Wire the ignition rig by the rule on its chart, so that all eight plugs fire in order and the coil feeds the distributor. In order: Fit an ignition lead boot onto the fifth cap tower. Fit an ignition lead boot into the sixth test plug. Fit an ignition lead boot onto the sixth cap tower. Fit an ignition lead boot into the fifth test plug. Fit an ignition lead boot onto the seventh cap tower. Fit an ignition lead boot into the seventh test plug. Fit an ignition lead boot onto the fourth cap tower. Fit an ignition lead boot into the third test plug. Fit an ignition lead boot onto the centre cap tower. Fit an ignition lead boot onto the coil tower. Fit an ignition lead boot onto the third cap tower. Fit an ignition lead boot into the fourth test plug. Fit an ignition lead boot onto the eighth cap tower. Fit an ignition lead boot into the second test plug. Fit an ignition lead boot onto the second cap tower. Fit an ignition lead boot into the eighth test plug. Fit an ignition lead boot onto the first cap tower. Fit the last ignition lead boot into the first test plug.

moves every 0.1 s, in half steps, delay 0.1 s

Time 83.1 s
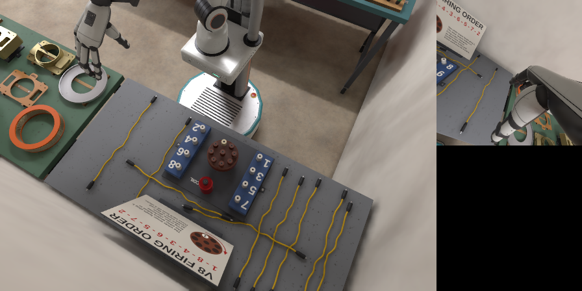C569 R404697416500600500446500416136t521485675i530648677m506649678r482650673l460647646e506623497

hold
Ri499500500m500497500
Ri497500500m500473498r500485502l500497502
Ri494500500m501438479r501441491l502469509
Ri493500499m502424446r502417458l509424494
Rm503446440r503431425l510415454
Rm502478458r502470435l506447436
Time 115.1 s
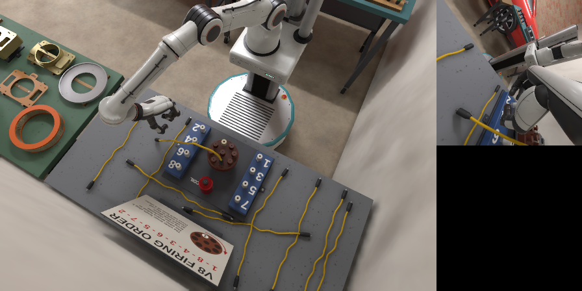C569 R451753379539590481546500589014t524542654i525591656m509562605r486557594l470555584e490666426

hold
hold
R501498501
hold
R504498501
hold
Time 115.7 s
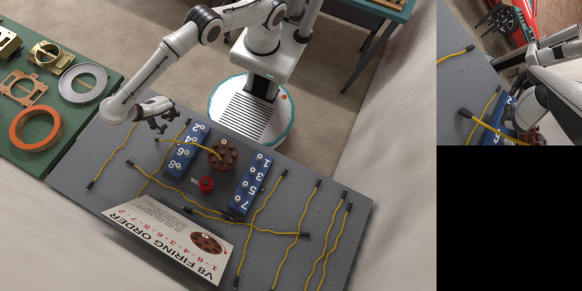C569 R451753378538591481546500589014t524542654i525591656m509562605r486557594l470555584e490666426

hold
hold
B503498500
B512491500
B524482500
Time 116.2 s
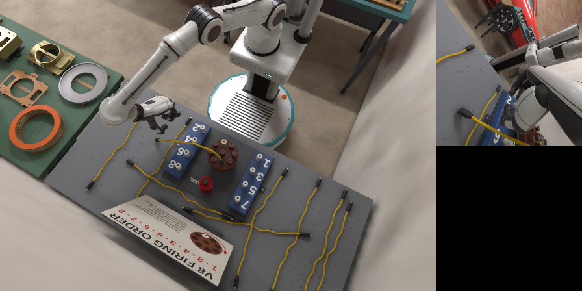C569 R450753378537591481546500589014t524542654i525591656m509562605r486557594l470555584e488665425

B532476500
B532475500
B523482500
B511491500
hold
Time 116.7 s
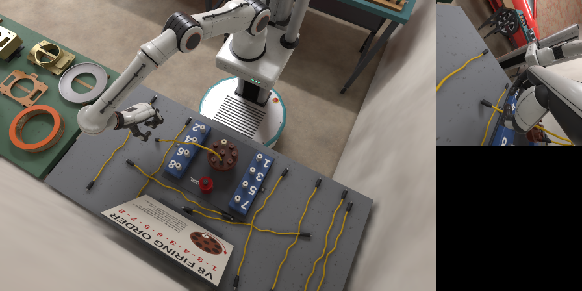C569 R433754370538590481546500589014t524542654i525591656m509562605r486557594l470555584e472665418

hold
hold
hold
hold
hold
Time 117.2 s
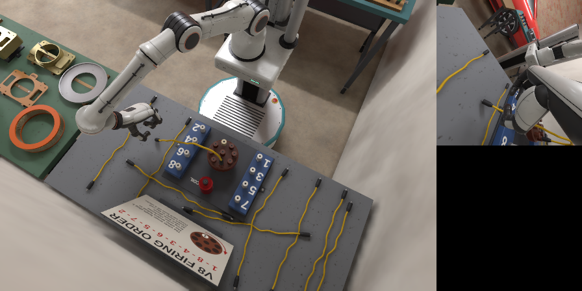C569 R434753371538591481546500589014t524542654i525591656m509562605r486557594l470555584e473665418

R500496503500506497500
R499494504500510494500
R499494504504502501500
R500498503507494507500
R506520500502492504500
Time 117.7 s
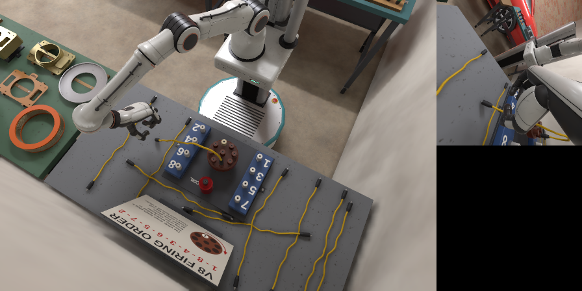C569 R433752371538591481549498587014t524542654i525591656m509562605r486557594l470555584e472667418

R508544500496496499500
R510564498494498497500
R511570494
R513558495499500501500
R508534497
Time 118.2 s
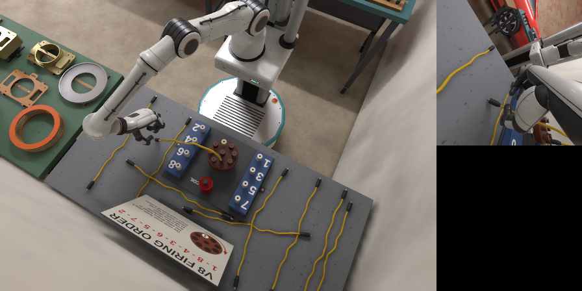C569 R435767370539590481545499589014t524542654i525591656m509562605r486557594l470555584e472672416

R503512500
hold
R501498501
hold
hold
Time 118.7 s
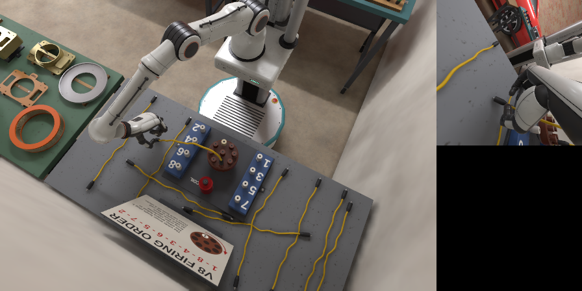C569 R436770370538590481545500589014t524542654i525591656m509562605r486557594l470555584e472672415

R500504500500506500500
R501510499499512499500
R501516499497514497500
R503516497497516497500
R503518497499514499500
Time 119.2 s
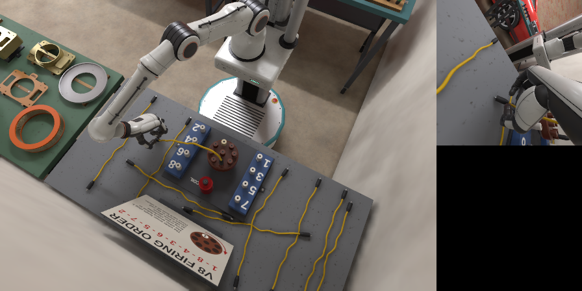C569 R436773369537590477553500585014t524542654i525591656m509562605r486557594l470555584e470674417

R504518498499508499500
R504516498
R503510500
hold
hold
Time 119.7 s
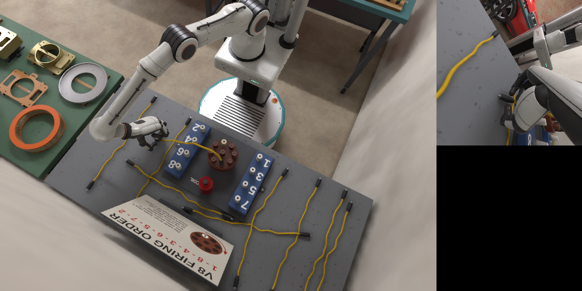C569 R437778368537589474557500582014t524542654i525591656m509562605r486557594l470555584e469676417

hold
Rt500503500i500498500
Rt500506500i500496500
hold
Ri500496500
Ri500496500
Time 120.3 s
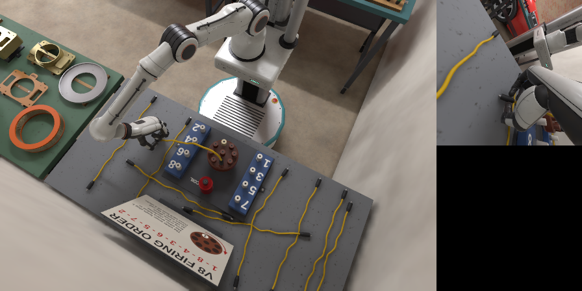C569 R436778368537589474557500582007t524547654i525588656m509562605r486557594l470555584e469676417

Rt500501500i500496500
Rt500502500i500495500
Rt500503500i500495500
Rt500499500i500499500
Rt501504498i501495497m500500499r500500499l500500499
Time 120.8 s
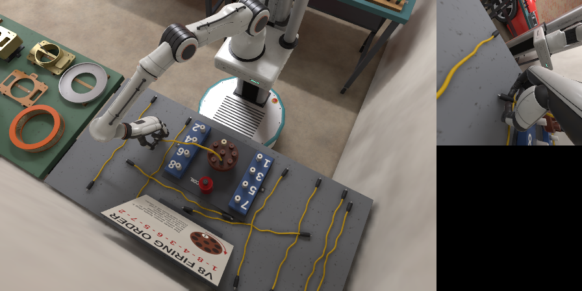C569 R436777368537589474557500582003t524549655i525583657m509562605r486557594l470555584e469676417

Rt501510495i502490494m500499495r500500496l501500496
Rt502516493i503486492
Rt502516493i503486493m500500495r500500496l501501496
Rm500500495r500500496l501501496
Rr500500496
